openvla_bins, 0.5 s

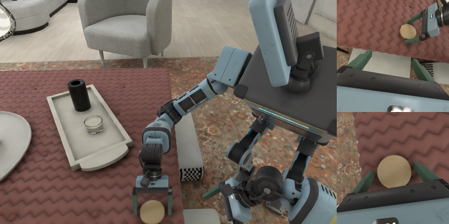R -56 354 791, 0 100 4, -100 0 -1, 110. L 126 310 672, -64 61 46, 0 -61 80, 110. Camera 781, 0 -79 -61

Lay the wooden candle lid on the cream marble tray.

128 128 128 128 128 128 161 128 128 128 128 128 128 254
